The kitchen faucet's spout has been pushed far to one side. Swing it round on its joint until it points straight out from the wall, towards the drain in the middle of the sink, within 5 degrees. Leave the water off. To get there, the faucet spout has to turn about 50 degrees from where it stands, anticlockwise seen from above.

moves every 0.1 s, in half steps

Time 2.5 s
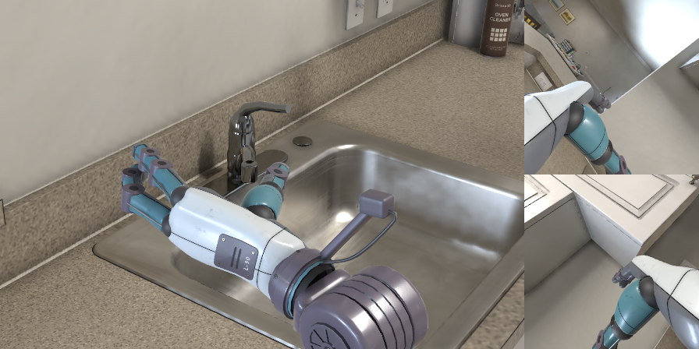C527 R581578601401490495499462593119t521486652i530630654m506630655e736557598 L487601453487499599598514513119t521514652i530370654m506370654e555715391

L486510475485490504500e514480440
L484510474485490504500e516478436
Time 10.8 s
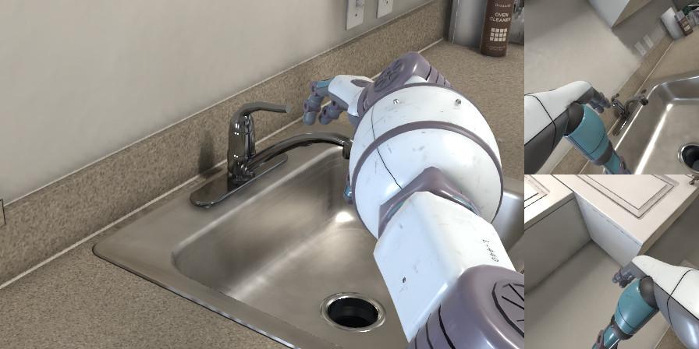C527 R581578601401490495499462593119t521486652i530630654m506630655e736557598 L527631528476591534527540412119t521514652i530370653m506370654e541597372

hold
hold
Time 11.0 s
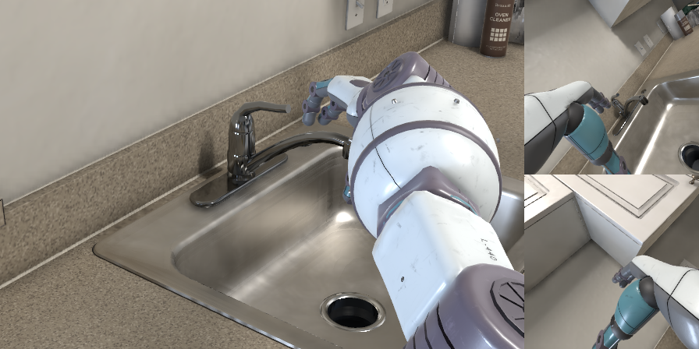C527 R581578601401490495499462593119t521486652i530630654m506630655e736557598 L527631528476591534527540412119t521514652i530370653m506370654e541597372

L501500498
hold
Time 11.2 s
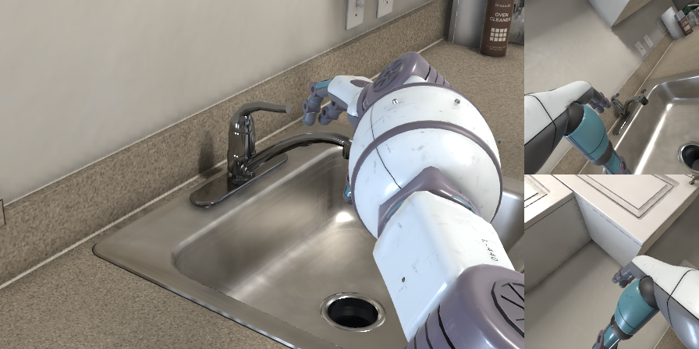C527 R581578601401490495499462593119t521486652i530630654m506630655e736557598 L527631528476591534527540412119t521514652i530370653m506370654e541597372

hold
hold
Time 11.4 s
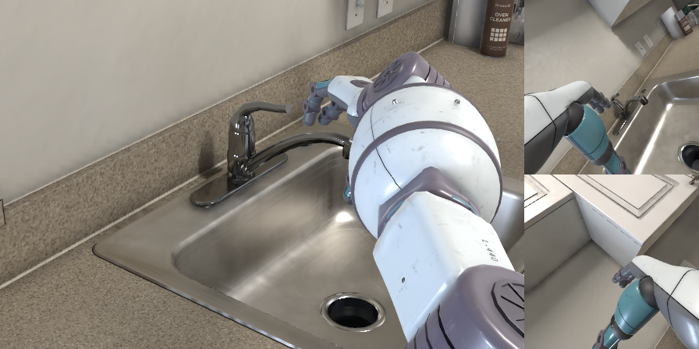C527 R581578601401490495499462593119t521486652i530630654m506630655e736557598 L527631528476591534527540412119t521514652i530370653m506370654e541597372

hold
hold
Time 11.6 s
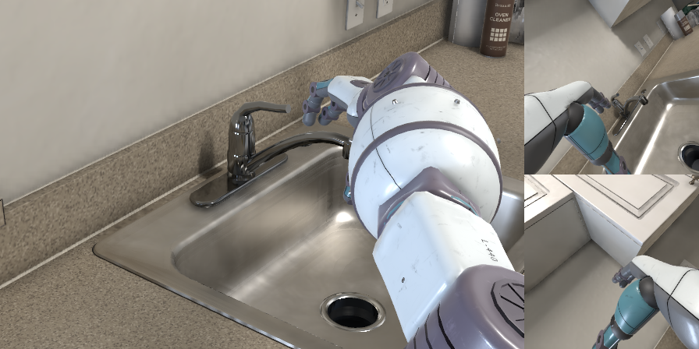C527 R581578601401490495499462593119t521486652i530630654m506630655e736557598 L527631528476591534527540412119t521514652i530370653m506370654e541597372

hold
hold
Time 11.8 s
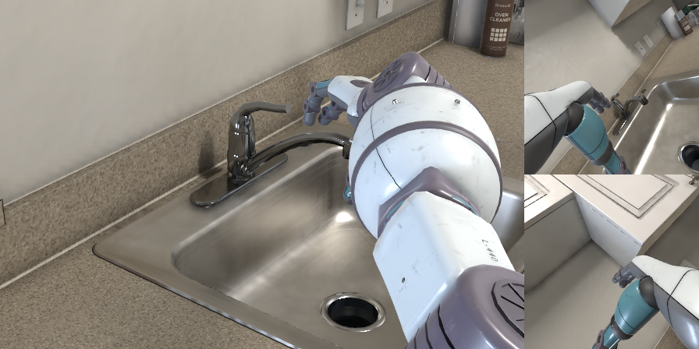C527 R581578601401490495499462593119t521486652i530630654m506630655e736557598 L527631528476591534527540412119t521514652i530370653m506370654e541597372

done
